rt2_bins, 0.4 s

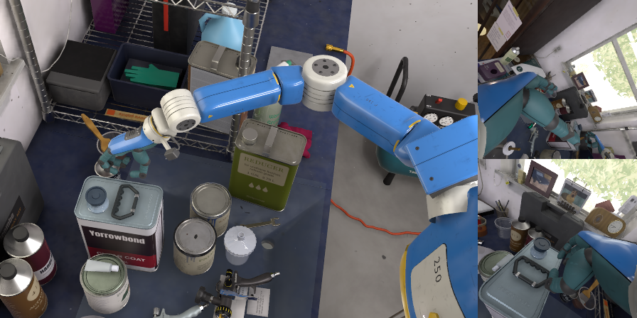R 731 -331 303, 11 28 -95, 99 -14 7, 14, tips 17 26 106, 17 68 108, 6 43 75. L 507 245 503, 41 -91 2, -83 -36 42, 96, tips 15 12 123, 21 -106 124, 4 -106 125. Base. Camera 597 351 1380, -10 -56 -82, -99 4 10

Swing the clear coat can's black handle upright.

0 136 134 101 132 152 125 216 128 128 128 128 128 128 128 128 128 128 128 128 128 128 128 0 128 128 128 128 128 128 128 128 128 128 128 128
